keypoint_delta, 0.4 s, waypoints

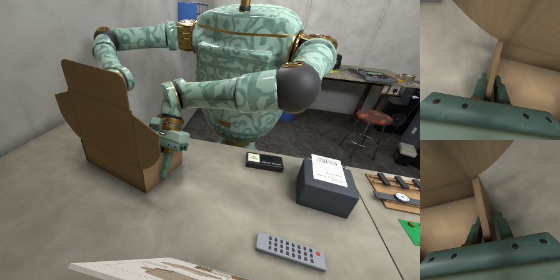R -309 391 555, -22 91 -36, -86 -1 51, 30. L -112 383 439, -17 90 -40, -88 4 47, 17. Base. Camera 414, 3 53 85, 100 -6 0

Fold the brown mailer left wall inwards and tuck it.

R501507501495498496495497497 L499512498510499495496499503 B500500500
